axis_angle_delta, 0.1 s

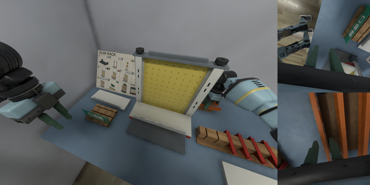R 604 -438 43, -7 2 -100, 95 -32 -7, 28. L 378 251 242, -8 -21 -97, 97 -22 -3, 28. Base. Head 0 43. Camera 219 0 523, 73 0 -69, 0 -100 0

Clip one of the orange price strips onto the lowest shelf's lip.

right position: 0.0 0.0 0.0; rotation: 1.00 0.01 0.00 0.5; gripper: 0.0
left position: 0.0 0.0 0.0
base: 0.0 0.0 0.0
